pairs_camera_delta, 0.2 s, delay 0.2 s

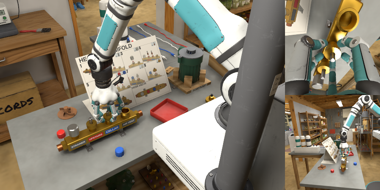R -139 81 1044, 4 81 59, 0 59 -81, 47, tips 0 -32 147, 30 -10 146, 18 26 146, -19 26 147, -31 -10 147. Base. Camera 783, -4 -81 -59

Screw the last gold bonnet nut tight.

position x=+1 y=+1 z=+0 rotation rx=-1.2 ry=-32.3 rz=-23.6 grip=-11 thumb thumb_x=+0 thumb_y=+6 thumb_z=+0 index index_x=-4 index_y=+1 index_z=+0 middle middle_x=-2 middle_y=-4 middle_z=+0 ring ring_x=+4 ring_y=-5 ring_z=+0 little little_x=+7 little_y=+2 little_z=+0 | base forward=+0 left=+0 turn_left=+0.0
